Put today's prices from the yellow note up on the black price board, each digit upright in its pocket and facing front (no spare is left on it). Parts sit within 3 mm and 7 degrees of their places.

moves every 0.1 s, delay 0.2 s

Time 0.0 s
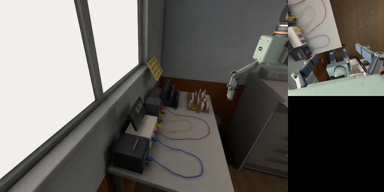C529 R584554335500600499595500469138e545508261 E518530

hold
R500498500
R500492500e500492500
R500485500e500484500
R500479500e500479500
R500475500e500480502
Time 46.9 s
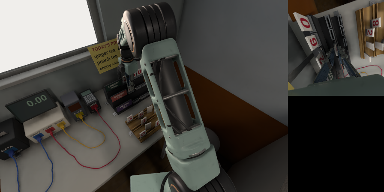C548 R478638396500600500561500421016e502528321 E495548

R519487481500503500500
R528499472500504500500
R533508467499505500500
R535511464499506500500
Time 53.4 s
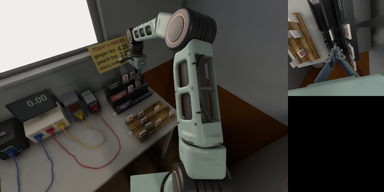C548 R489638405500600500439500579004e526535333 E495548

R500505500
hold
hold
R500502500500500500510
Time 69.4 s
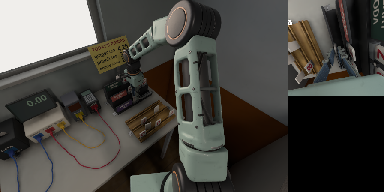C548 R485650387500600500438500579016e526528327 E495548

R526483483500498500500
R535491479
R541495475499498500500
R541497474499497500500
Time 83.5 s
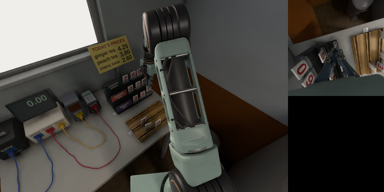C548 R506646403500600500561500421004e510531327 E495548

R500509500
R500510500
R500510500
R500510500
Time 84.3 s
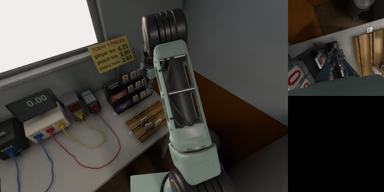C548 R506653403500600500561500421004e510534329 E495548

R500501499500500499510
hold
hold
hold
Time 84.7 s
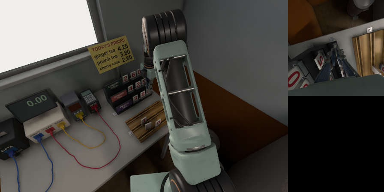C548 R506653402500600500561500421016e510534329 E495548

R500499501
R500493500
R500485499500500500540
R501472497500500501540
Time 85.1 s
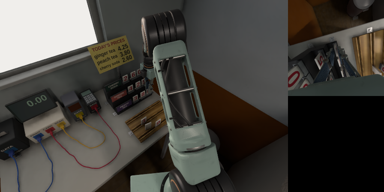C548 R506652402500600500561500421016e510533329 E495548

R503463492500500500540
R506461480500500500533
R508466468
R511469461
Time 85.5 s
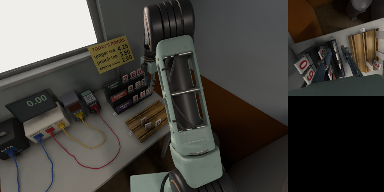C548 R507638398500600500561500421054e512525321 E495548

R511473460
R509477464
R507481471
R505487480
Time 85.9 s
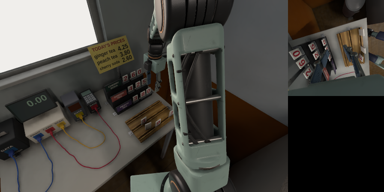C548 R511627384500600501561501421060e515514308 E495548

R503493488
R501497495
hold
hold
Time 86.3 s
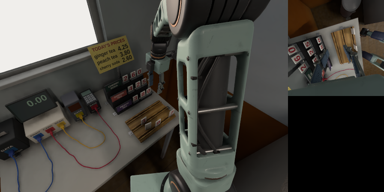C548 R513621376500600501561500421060e518508298 E495548

hold
hold
hold
hold
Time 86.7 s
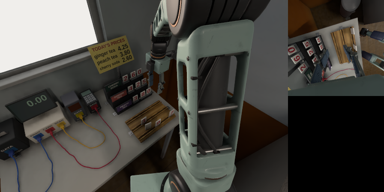C548 R513621376500600500561500421060e518508298 E495548

hold
hold
hold
hold
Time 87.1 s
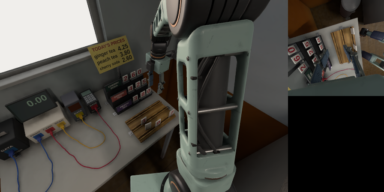C548 R513621376500600500561500421060e518508298 E495548

hold
hold
hold
hold
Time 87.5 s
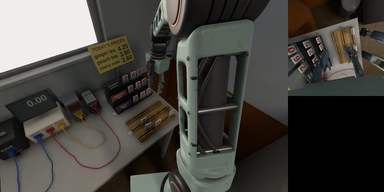C548 R513621376500600500561500421060e518508298 E495548

hold
hold
hold
hold
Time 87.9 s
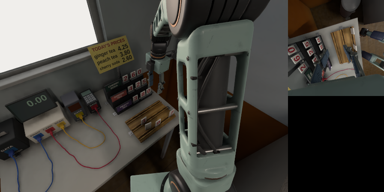C548 R513621376500600500561500421060e518508298 E495548

done
